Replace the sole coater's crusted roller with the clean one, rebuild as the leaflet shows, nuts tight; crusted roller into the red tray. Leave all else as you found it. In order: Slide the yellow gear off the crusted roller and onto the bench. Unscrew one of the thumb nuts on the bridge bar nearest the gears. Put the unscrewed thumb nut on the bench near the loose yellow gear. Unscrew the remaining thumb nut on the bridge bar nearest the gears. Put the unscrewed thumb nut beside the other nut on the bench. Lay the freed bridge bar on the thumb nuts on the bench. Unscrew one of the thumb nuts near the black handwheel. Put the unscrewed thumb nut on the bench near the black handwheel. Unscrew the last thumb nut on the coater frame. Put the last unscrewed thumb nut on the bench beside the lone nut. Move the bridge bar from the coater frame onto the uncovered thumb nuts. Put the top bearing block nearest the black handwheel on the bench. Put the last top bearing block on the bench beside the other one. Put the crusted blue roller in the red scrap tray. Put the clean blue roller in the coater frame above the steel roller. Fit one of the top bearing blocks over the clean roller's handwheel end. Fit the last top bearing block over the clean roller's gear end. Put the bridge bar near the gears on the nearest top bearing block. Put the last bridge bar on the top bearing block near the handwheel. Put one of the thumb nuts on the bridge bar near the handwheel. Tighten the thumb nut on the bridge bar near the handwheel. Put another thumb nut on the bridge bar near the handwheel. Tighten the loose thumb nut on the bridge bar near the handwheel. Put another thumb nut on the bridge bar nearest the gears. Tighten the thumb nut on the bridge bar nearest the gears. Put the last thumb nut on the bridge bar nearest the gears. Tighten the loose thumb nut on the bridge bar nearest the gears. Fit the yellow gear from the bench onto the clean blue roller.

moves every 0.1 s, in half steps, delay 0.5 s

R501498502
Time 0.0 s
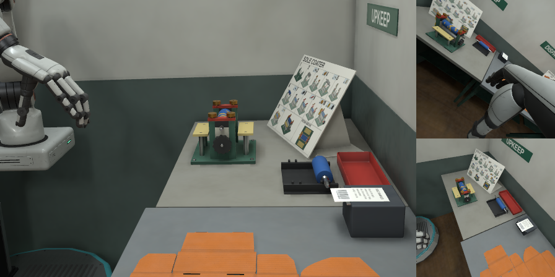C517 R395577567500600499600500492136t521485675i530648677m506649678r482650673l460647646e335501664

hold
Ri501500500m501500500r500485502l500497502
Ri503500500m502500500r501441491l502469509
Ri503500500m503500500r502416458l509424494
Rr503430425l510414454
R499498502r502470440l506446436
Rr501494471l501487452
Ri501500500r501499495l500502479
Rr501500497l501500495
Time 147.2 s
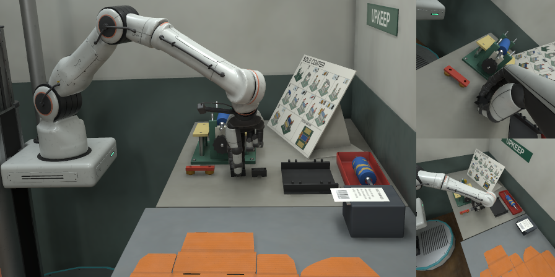C517 R512628603500600499502501600017t521547676i534584678m509585678r486557587l470557578e433525619

R495424512500502500500
R490406523500504500500r500502499l500500499
R485400537500506500500
R483404552500506500500
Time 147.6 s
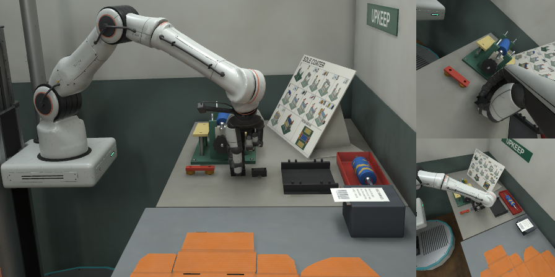C517 R512627603500600499502501600017t521546676i534584678m509585678r486558582l470559575e433525619

R480408565
R475422577502504501500
R473436584502506501500
R474468581
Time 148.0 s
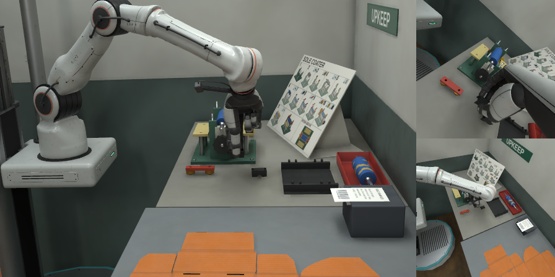C517 R511612606501600499504501600017t521546676i534584678m509585678r486559580l469559573e428519622

R478498570502504501500
R486518539
R492522515
R498516501
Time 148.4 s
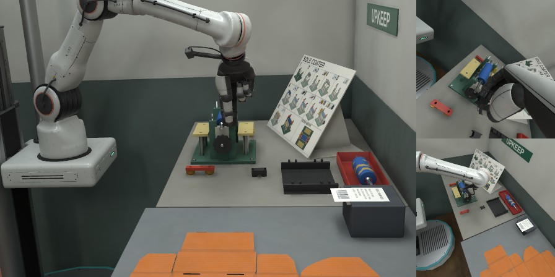C517 R507592620502600498507501600017t521546676i534584678m509585678r486560580l469559572e418508631

hold
R498498499500500500500
hold
R498498501
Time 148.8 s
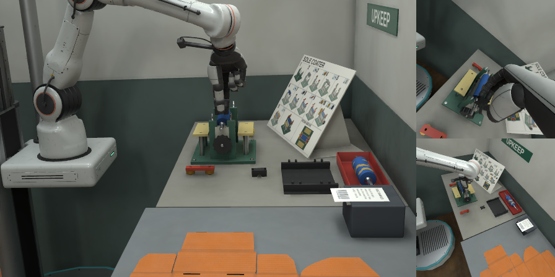C517 R503590634501600498510501599017t521547676i534584678m509585678r486560580l469559572e410503638

R499504502500504500500
R497508503500508500500
R496510501498506499500
R498510501498504499500t501509498i499495499m500496499
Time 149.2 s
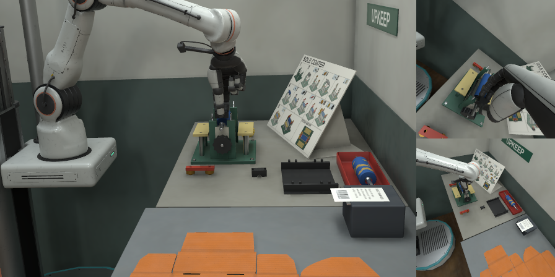C517 R503592634501600499510501599017t521546676i534584678m509585678r486560580l469559572e411503638

R498512501t500503499i500498499m500499499
R498510501t500499500i500501500m500501500
R498506501t500499500m500501500
Rt500498500i500502500m500502500
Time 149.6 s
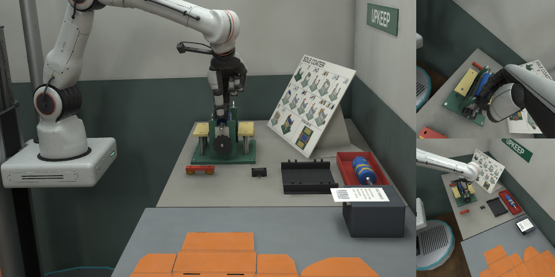C517 R503593634500600499513501599017t521546676i534584678m509585678r486560580l469559572e410503638

Rt500498500i500503500m500502500
Rt500497500i500505500m500504500
Ri500505500m500503500
R498496501t500499500i500505501
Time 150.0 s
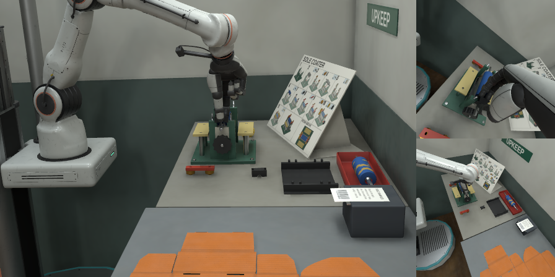C517 R503596634501600498515502599019t521545677i534585678m509586678r486560580l469559572e410503638

R498484501i500505501
R498472501502504499500t500498500i500508501m500503500r500499502l500499502
R499464498502526499500i500505500r500496504
R504460491500550500500i500501500r500498508l501497507
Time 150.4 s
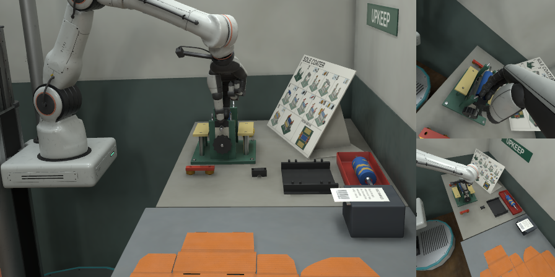C517 R503596634501600498515502599023t521543677i533586678m509588678r486560580l469559572e410503638

R513462478499568498500r500499506l501499504
R524472467499580498500r500500504l501498507
R528492459501584498500r500500503l501499506
R531506454499584496500r500500503
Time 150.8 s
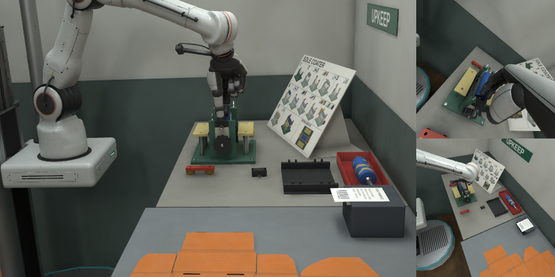C517 R503593634501600498516501599029t521541677i533592678m509591678r486560580l468559573e409502639

R528516457499578496500r500500503
R527520464499574496500r500500503
R523522469497564497500r500500503
R518518474495554495500
